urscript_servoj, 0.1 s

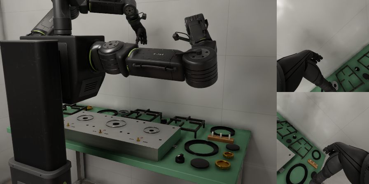R joints -63 79 91 125 86 -81 24, 388 -417 375, 0 0 -100, 100 0 0, 81, tips 13 -10 103, 18 89 104, 3 90 105, -11 90 102, -24 88 86. L joints 135 1 -116 73 106 -68 66, 566 -63 470, 0 0 -100, -100 0 0, 81, tips 13 10 103, 18 -89 104, 3 -90 105, -11 -90 102, -24 -88 86. Torso joints 781. Base. Camera -679 -701 521, 86 45 -22, 46 -89 -1
servoj([-1.1082, 1.3714, 1.5816, 2.1810, 1.5044, -1.4119, 0.4161]) # right
rq_move(0) # right
set_thumb([0.013, -0.010, 0.103]) # right
set_index([0.018, 0.089, 0.104]) # right
set_middle([0.003, 0.090, 0.105]) # right
set_ring([-0.011, 0.090, 0.102]) # right
set_little([-0.024, 0.088, 0.086]) # right
servoj([2.3491, 0.0216, -2.0237, 1.2662, 1.8493, -1.1908, 1.1601]) # left
rq_move(0) # left
set_thumb([0.013, 0.010, 0.103]) # left
set_index([0.018, -0.089, 0.104]) # left
set_middle([0.003, -0.090, 0.105]) # left
set_ring([-0.011, -0.090, 0.102]) # left
set_little([-0.024, -0.088, 0.086]) # left
set_torso([0.781])
set_base([0.000, 0.000, 0.0000])

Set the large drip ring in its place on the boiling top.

servoj([-1.1032, 1.3602, 1.5881, 2.1919, 1.5088, -1.4183, 0.4152]) # right
servoj([2.3610, 0.0280, -2.0217, 1.2859, 1.8487, -1.1910, 1.1721]) # left
set_base([-0.009, 0.001, -0.0037])
